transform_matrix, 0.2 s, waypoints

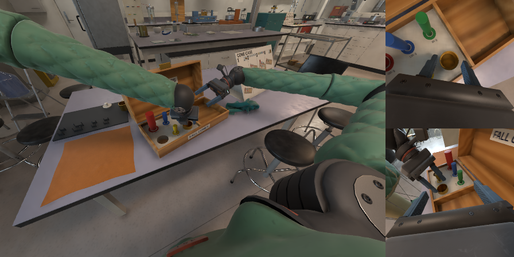R 601 -358 142, 5 93 -36, 100 -6 0, 110. L 555 -247 74, 41 -29 -87, -58 -82 0, 58. Base. Head -29 43. Camera 132 -46 464, 64 -35 -68, -48 -88 0
right matrix: 0.022 0.998 0.052 0.601 0.363 -0.057 0.930 -0.358 0.932 -0.002 -0.363 0.142; gripper: 0.110
left matrix: 0.706 -0.577 0.410 0.555 -0.501 -0.817 -0.286 -0.247 0.499 -0.004 -0.866 0.074; gripper: 0.058
base: 0.000 0.000 0.000
head: -0.501 0.744

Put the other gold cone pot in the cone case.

right matrix: 0.022 0.998 0.052 0.601 0.363 -0.056 0.930 -0.358 0.932 -0.002 -0.363 0.143
left matrix: 0.707 -0.577 0.409 0.553 -0.502 -0.817 -0.285 -0.246 0.498 -0.004 -0.867 0.089
